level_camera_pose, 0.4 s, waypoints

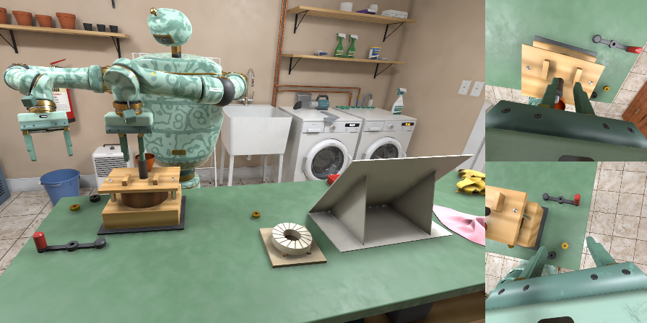R -541 296 681, 29 87 -40, -81 0 -58, 76. L -286 275 646, 0 100 0, -98 0 -20, 30. Base. Camera 493, 2 39 92, 100 -6 0
R365574420529587460419500442076 L429569412500600500402500480030 B500500500

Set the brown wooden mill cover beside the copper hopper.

L421574413500600500402500483030 B500499500
